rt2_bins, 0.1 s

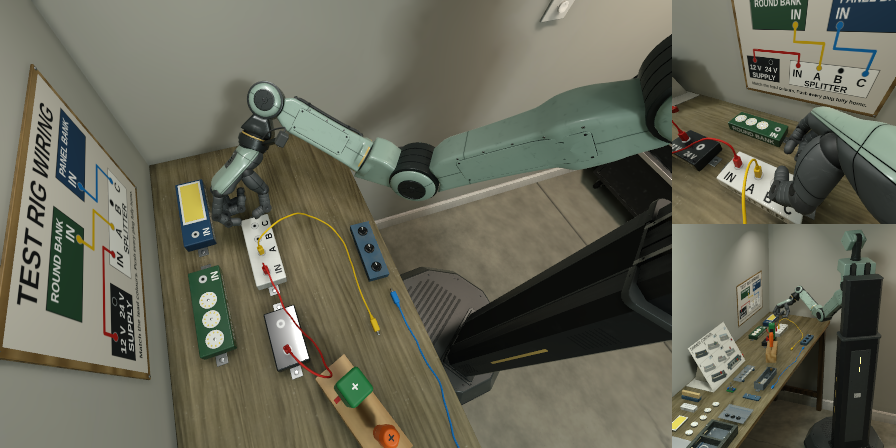R 588 367 100, -49 23 -84, 44 90 -1, 12, tips 23 34 129, 23 79 130, 8 53 89, -13 48 79. Base. Camera 236 548 738, 27 -41 -87, -79 -62 5

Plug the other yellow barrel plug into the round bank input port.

0 120 125 135 128 128 128 228 128 128 128 128 128 128 128 128 128 128 128 128 128 128 128
